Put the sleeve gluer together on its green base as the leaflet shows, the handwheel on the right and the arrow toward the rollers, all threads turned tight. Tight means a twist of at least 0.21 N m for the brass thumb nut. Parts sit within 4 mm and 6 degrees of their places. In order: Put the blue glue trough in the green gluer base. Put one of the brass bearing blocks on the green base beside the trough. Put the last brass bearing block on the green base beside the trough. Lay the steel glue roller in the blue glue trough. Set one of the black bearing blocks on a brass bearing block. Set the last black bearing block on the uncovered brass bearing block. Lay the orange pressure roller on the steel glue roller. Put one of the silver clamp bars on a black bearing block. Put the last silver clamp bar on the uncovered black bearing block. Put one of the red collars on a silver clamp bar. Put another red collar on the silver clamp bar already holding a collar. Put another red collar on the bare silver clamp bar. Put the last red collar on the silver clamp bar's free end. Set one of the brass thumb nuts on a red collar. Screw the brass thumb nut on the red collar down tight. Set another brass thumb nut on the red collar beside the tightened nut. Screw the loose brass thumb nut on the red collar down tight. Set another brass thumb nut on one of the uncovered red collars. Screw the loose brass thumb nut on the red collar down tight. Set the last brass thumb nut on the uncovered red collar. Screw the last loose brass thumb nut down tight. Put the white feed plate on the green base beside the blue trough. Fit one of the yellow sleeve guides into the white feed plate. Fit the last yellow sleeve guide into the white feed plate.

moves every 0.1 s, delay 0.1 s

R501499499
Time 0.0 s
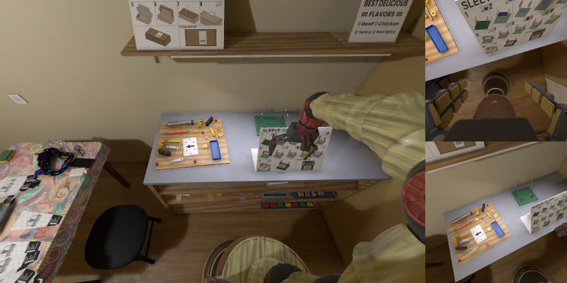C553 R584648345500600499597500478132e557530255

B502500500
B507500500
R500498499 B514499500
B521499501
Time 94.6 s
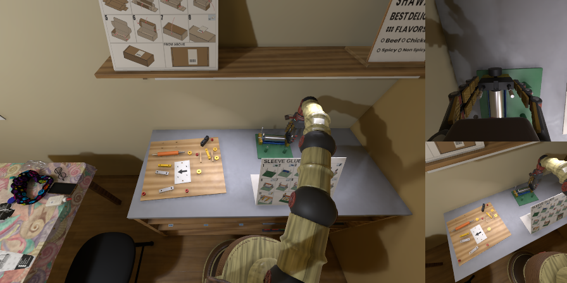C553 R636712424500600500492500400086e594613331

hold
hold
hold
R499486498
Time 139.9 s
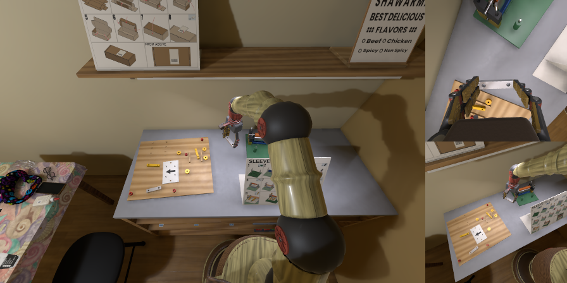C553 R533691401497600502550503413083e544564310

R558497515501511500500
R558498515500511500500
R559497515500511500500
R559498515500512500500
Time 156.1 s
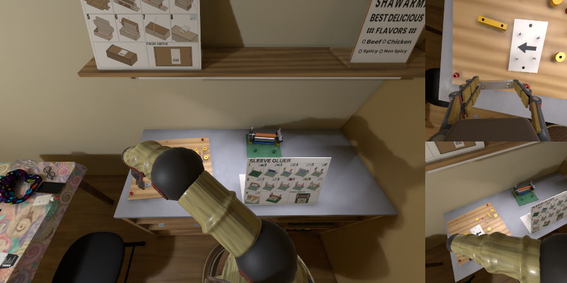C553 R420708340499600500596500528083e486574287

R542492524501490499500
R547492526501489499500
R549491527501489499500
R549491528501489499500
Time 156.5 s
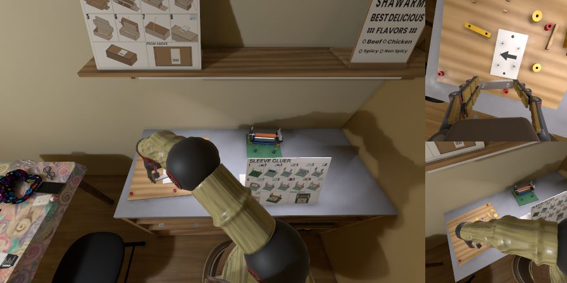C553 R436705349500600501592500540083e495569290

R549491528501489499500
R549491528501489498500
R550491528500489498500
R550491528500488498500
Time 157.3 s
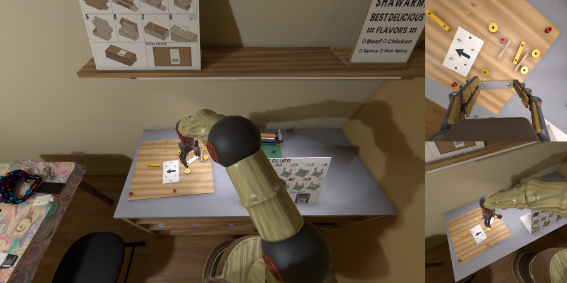C553 R475699372501600501574499567083e515563299

R549491529501489498500
R549491528501489499500
R549491528501489499500
R549490528501489498500
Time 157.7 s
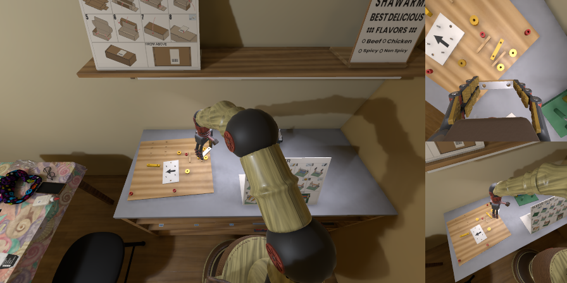C553 R494696384502600502562498578083e524563303

R549491528500489498500
R549491528500489499500
R550492528501489499500
R550492528501489498500
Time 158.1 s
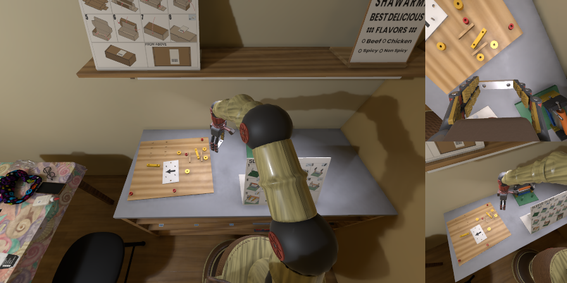C553 R514693396502600502549497587083e533565309

R549493528501489498500
R549495528501489499500
R549495528501489499500
R550496528500489498500
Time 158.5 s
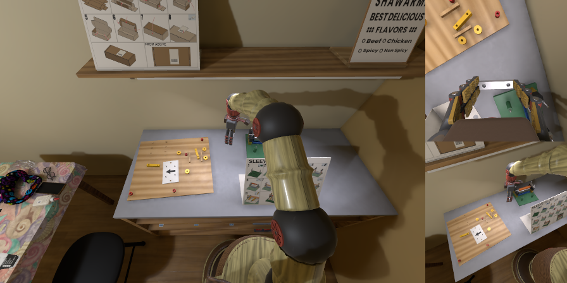C553 R534691408503600503534496594083e542568314

R547497527501489498500
R544498525501490499500
R539498521501491499500
R534497518501493499500
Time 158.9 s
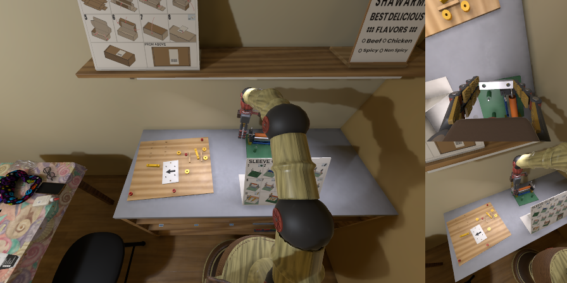C553 R553691419504600503519496598083e550575321

R528498515501494499500
R523497512501495499500
R516498508500496499500
R511498505
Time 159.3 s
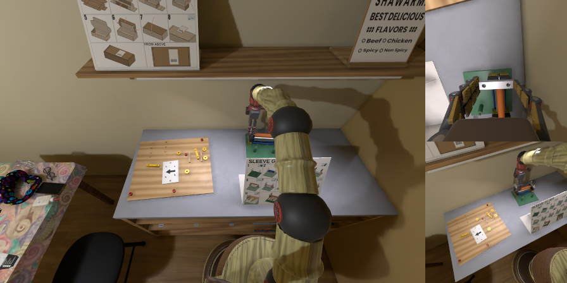C553 R564691426504600504510496599083e556580325

hold
R502498499
hold
hold
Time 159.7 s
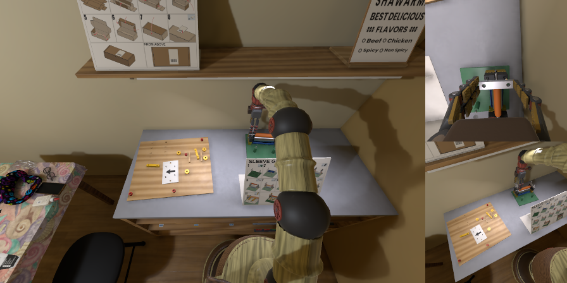C553 R567691428505600504508496600083e557582326

hold
hold
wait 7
R505502500
R508506501
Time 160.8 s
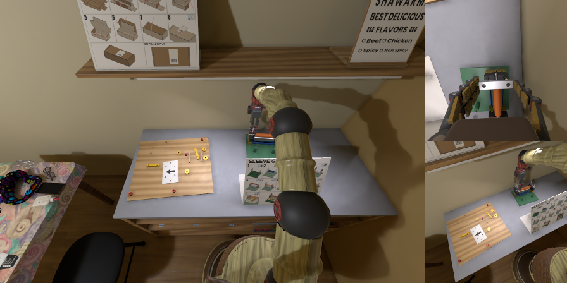C553 R567691428505600504508496600083e557582326

R507509501
R503507500
R501506499
R500506498
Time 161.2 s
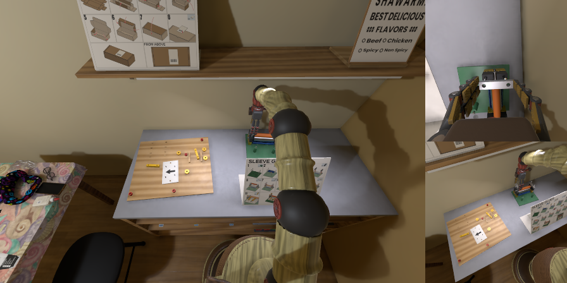C553 R569695429505600504508496600083e558585327

R500506498
R501505498
R501503498
hold
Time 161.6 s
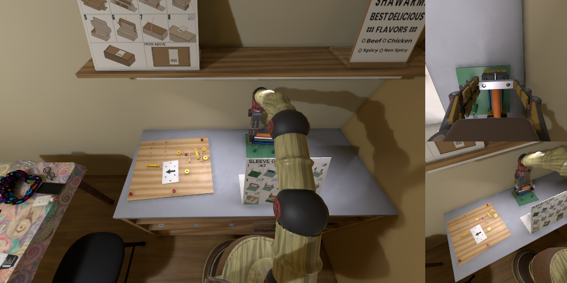C553 R569698429505600504508496600083e558586328

hold
hold
hold
R500501498
R499505497
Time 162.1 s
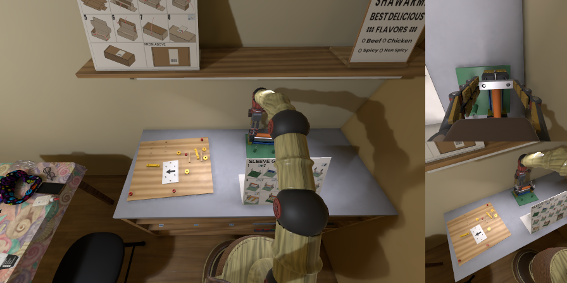C553 R569698429505600504508496600083e558586328

R499509498499500501500
R500511499498500503500
R500513499497500504500
R500513500498501504500
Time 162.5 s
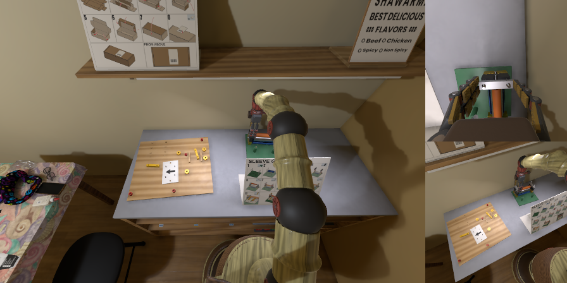C553 R569703429502600502508498600083e558589330

R500511500
R500508499
R500502498500500500500
hold
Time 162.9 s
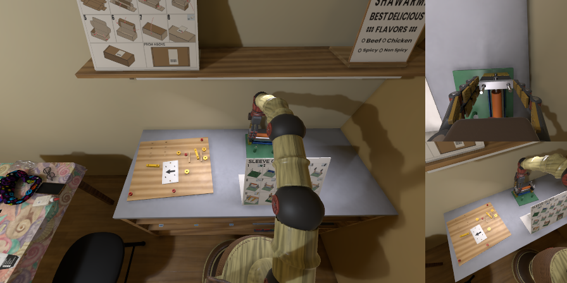C553 R569707429500600500509500600083e560593332

hold
R500501498500501500510
hold
hold
hold
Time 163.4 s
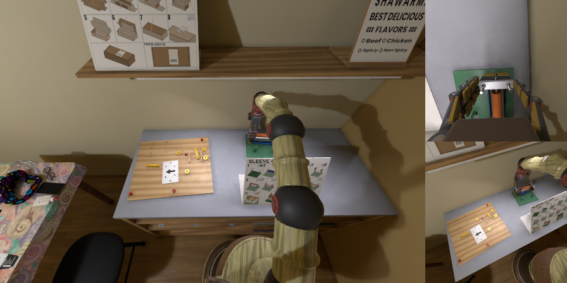C553 R569707429500600499509501600083e560594333

hold
hold
hold
R501497498
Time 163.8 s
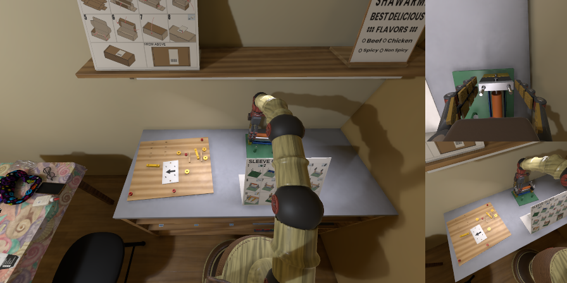C553 R569708429500600499509501600094e560594332

hold
hold
R501486499
R501473498
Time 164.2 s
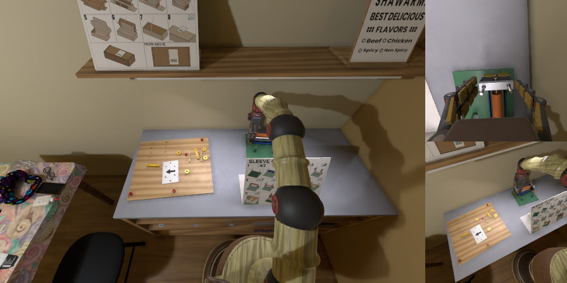C553 R569707429500600499509501600094e560594332

R500461498
R498461496500500501460
R492468494500500501460
R485477490500500500460
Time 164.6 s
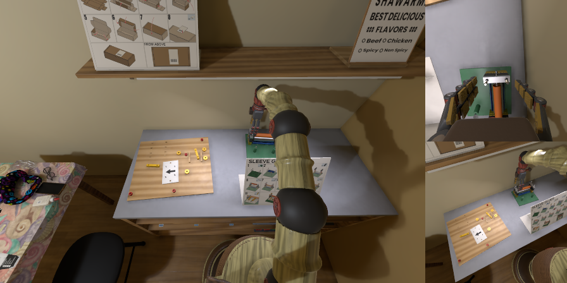C553 R568693428499600500509500600094e560587329

R474488484
R464493480500500500460
R455498474500500500460
R450499472500500500461
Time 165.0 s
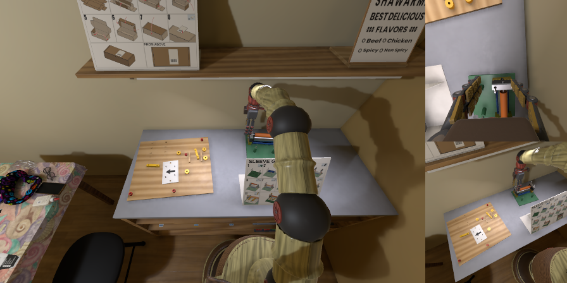C553 R557690422500600500509500600071e554579324

R448499470
R449500470
R449501470
R449501471
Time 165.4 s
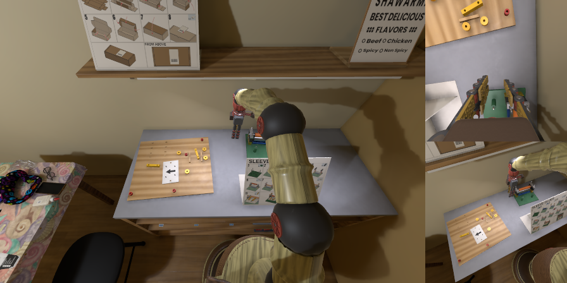C553 R536690411501600500509500600036e545571318

R448503471
R448504471
R449505470
R449505471
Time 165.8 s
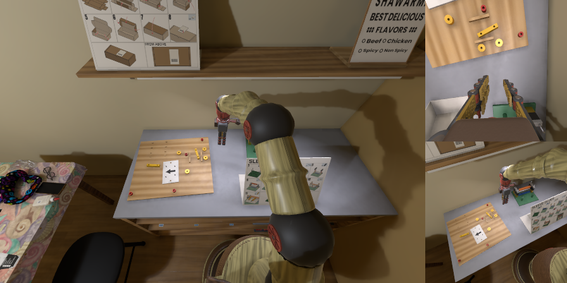C553 R514692400501600500509500600036e535567312

R449505471
R449507471
R449507471
R448506471
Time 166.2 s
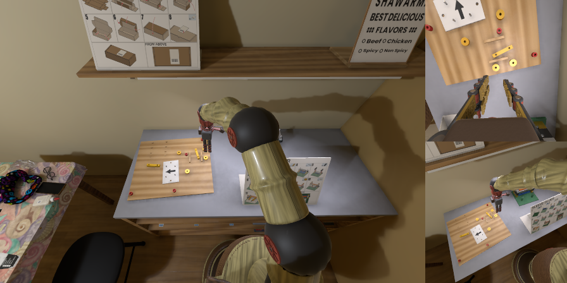C553 R493695389501600500509500600036e525565307

R448505471
R449506471
R449506471
R449506471
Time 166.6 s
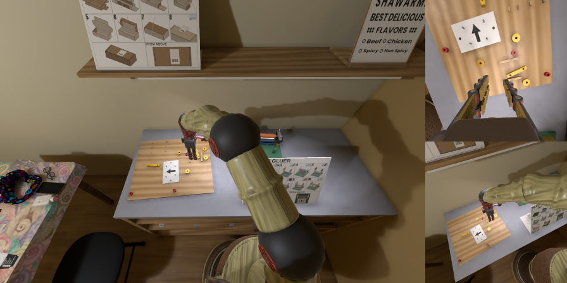C553 R472698378501600500509500600036e515566302

R449506471
R449507470
R449507470
R448506471500500502500
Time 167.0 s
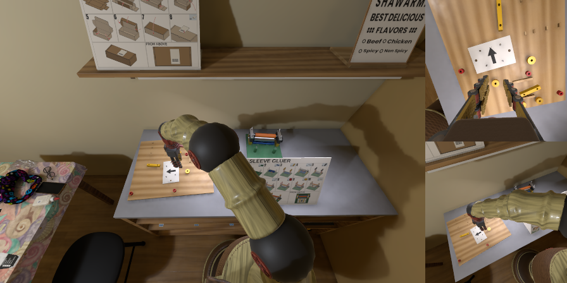C553 R451702366501600500509500600036e504569298

R449506472
R449506471
R449505471
R449506471
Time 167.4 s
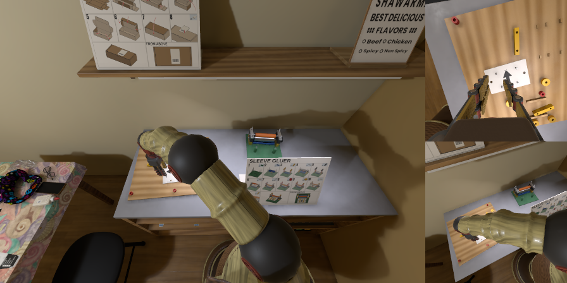C553 R430705355500600500509500600036e493573294

R449506471
R449506471
R450505472
R453505473
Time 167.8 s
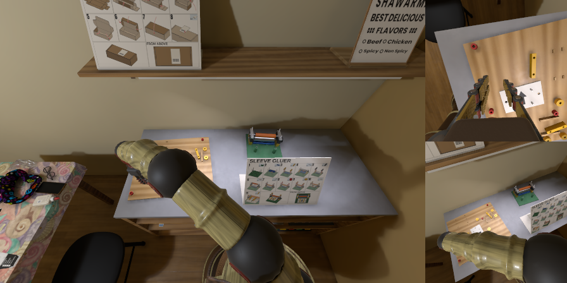C553 R409708344501600501509499600036e481580289

R458505476
R464504479
R472503483
R477501486
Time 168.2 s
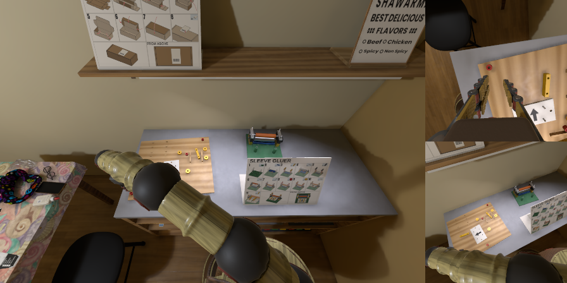C553 R392711335501600501509499600036e472588285

R484500490
R489499492
R495498496
hold
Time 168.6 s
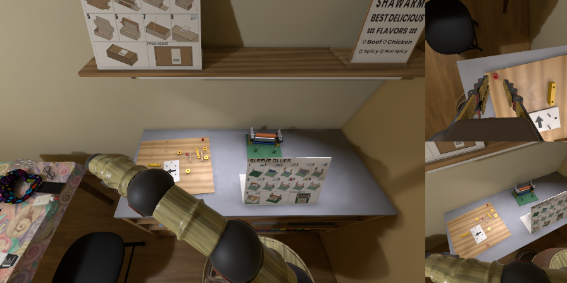C553 R386712332500600501509499600036e468593283

hold
hold
hold
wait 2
R500509499
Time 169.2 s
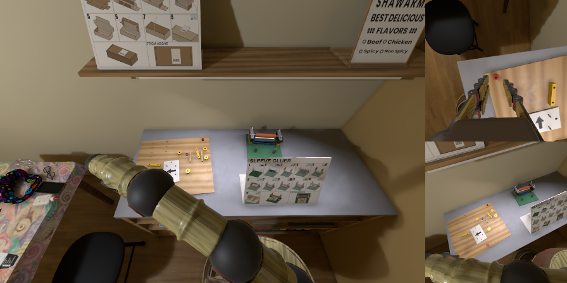C553 R386712332500600500509500600036e467593283

R499520499
R500528499
R500525500
R501519499
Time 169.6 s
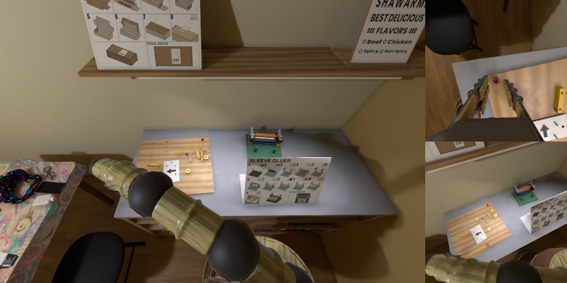C553 R385721332500600500509500600036e466598284

R501512499
R501505498
R501500498500500500500
R501498499
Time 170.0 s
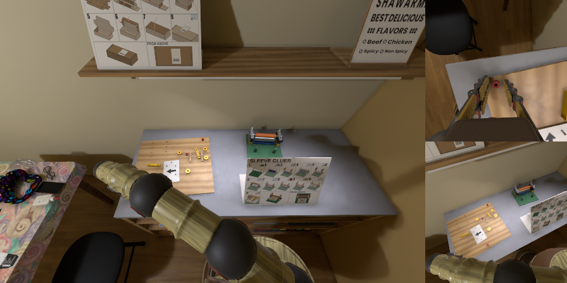C553 R385726332500600500509500600036e465602285

R501497499500500500464
R501498499
hold
hold
hold
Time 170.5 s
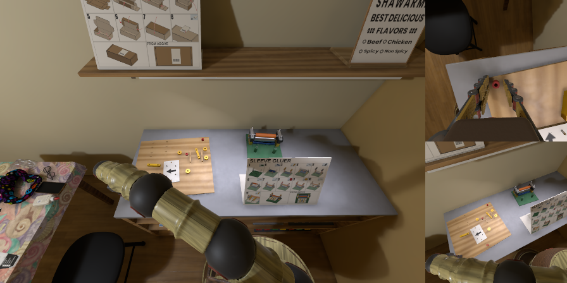C553 R385726332500600500509500600036e464602285

hold
hold
hold
hold
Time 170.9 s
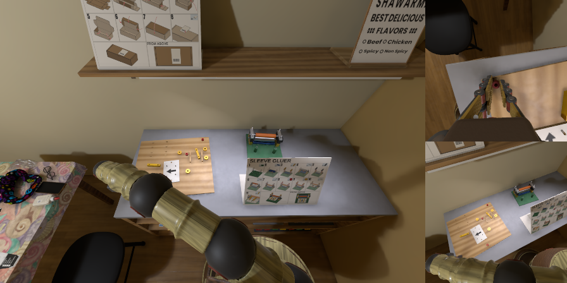C553 R385726332500600500509500600017e464602285

hold
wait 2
R501486499
R501472499
R501460499
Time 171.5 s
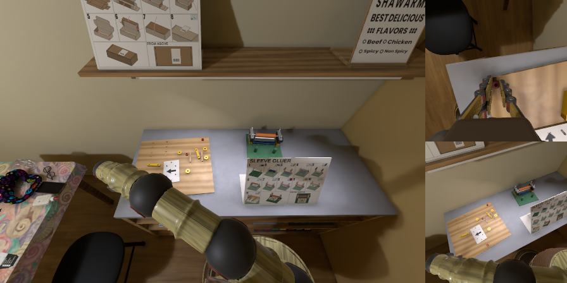C553 R385725332500600500509500600017e465601285

R505460499
R511466502
R520474506
R531484510
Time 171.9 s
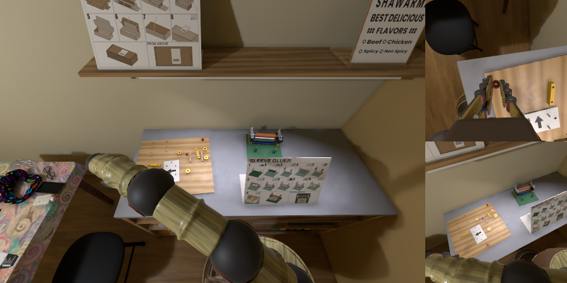C553 R387710333500600501509499600017e468591284

R540489514
R549492517
R554493519501501500500
R556492520
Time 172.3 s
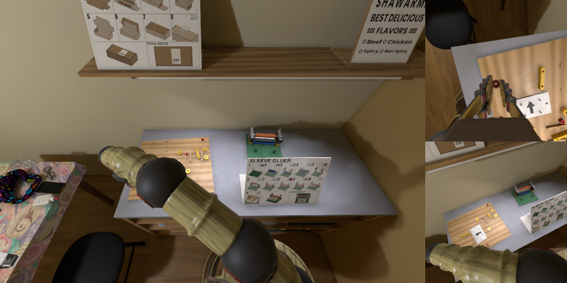C553 R402705338500600500509500600017e477581285

R556492519501501499500
R555492520
R556492520
R556492520
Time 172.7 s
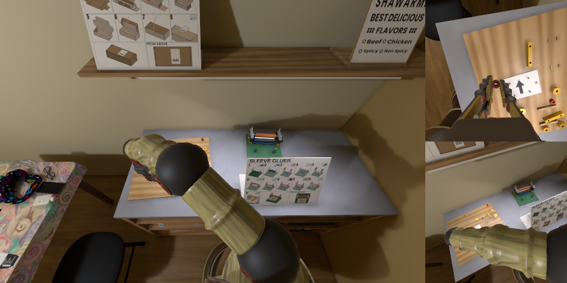C553 R424703346499600501511499599016e489571288

R556492520
R556492520501501499500
R556492520
R556492519
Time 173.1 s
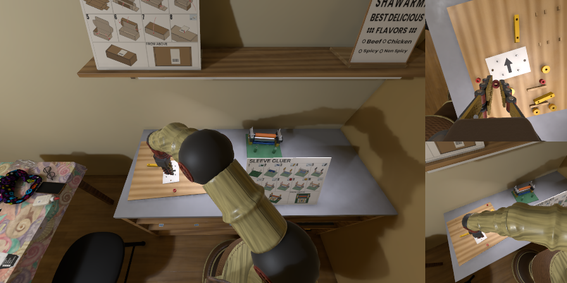C553 R446700355499600501511499599016e502565291

R556492520
R556492520501501498500
R556492520
R555492520
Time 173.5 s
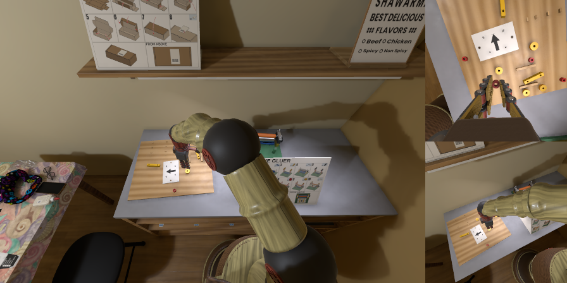C553 R468698363500600502512498599016e513560293

R556491520
R556492520
R556492520501501499500
R556492520
